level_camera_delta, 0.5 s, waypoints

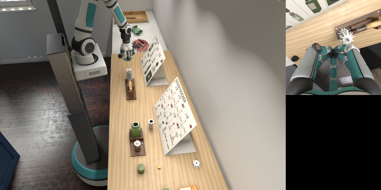R -137 853 1395, 0 100 1, -93 1 -36, 23, tips 0 -19 146, 18 -6 146, 12 16 146, -12 16 146, -19 -7 146. Base. Camera 1059, -1 67 74, 100 2 0

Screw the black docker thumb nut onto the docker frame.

R505498442499488500485t500511494i485503492m488488491r510488492l516506492 B500500500
